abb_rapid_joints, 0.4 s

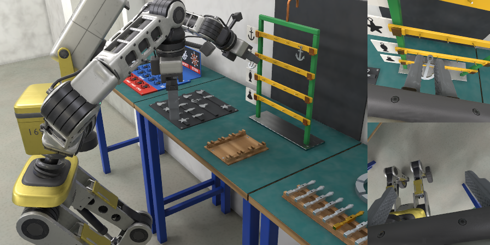R joints 155 52 -115 97 -48 113 -135, 334 -270 1120, 0 0 -100, 0 -100 0, 110. L joints 127 24 -112 87 71 -82 -95, 603 174 1059, 71 36 -61, 43 -90 -2, 19. Torso joints 272. Base. Camera 346 -1161 1530, 1 89 -46, 100 -4 -5
T_ROB_R: MoveAbsJ [155.2,51.7,-115.0,97.0,-47.9,113.3,-134.6], vmax, fine, tool0;
T_ROB_R: g_MoveTo 110.0;
T_ROB_L: MoveAbsJ [126.9,24.1,-111.9,86.5,71.3,-82.3,-94.9], vmax, fine, tool0;
T_ROB_L: g_MoveTo 19.0;
Set_torso [271.6];
Set_base [0.0,0.0,0.0];

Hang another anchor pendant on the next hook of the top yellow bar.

T_ROB_R: MoveAbsJ [155.1,51.7,-115.0,97.1,-47.9,113.2,-134.6], vmax, fine, tool0;
T_ROB_L: MoveAbsJ [126.6,7.8,-114.4,68.8,63.1,-80.7,-92.4], vmax, fine, tool0;
T_ROB_L: g_MoveTo 12.9;
Set_base [0.0,0.1,0.0];
